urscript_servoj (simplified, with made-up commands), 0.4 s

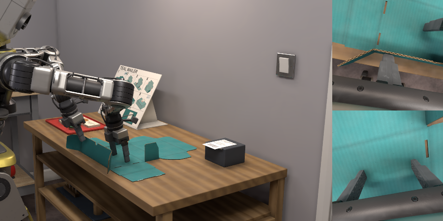R joints 77 26 -106 94 -114 67 -105, 457 -85 816, 18 0 -98, 1 -100 0, 90. L joints 89 22 -117 124 -129 74 -67, 357 54 871, 37 -1 -93, 0 -100 1, 0. Torso joints 437. Base. Camera -422 -1636 1423, 56 79 -23, 82 -58 1
right: servoj([1.3524, 0.4506, -1.8526, 1.6333, -1.9922, 1.1612, -1.8289])
right: rq_move(47)
left: servoj([1.5569, 0.3861, -2.0423, 2.1618, -2.2447, 1.2986, -1.1765])
left: rq_move(255)
set_torso([0.437])
set_base([0.000, 0.000, 0.0000])

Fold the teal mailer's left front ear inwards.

right: servoj([1.3281, 0.4436, -1.8680, 1.6067, -2.0035, 1.1367, -1.8457])
right: rq_move(45)
left: servoj([1.5433, 0.4588, -2.0336, 2.1486, -2.0252, 1.2303, -1.3307])
set_torso([0.436])
set_base([0.000, 0.000, 0.0002])
